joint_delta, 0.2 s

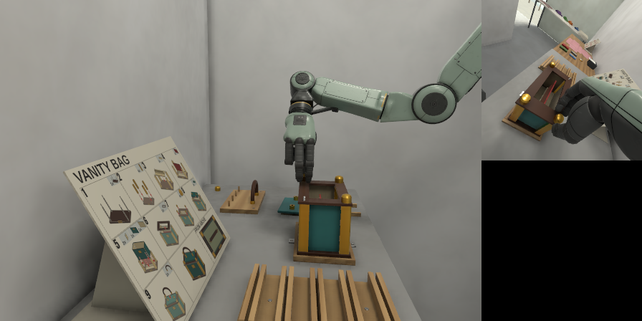R joints -1 29 76 38 -106 -88, 608 130 156, 0 0 -100, -17 99 0, 27, tips 20 33 149, 31 79 150, 8 79 150, -13 48 80. Torso joints 784. Base. Camera 389 1086 373, 38 -91 -18, -92 -39 -1

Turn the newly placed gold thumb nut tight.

R500501498499501502498t500500500i500497500m500498500r500500500 B500500500
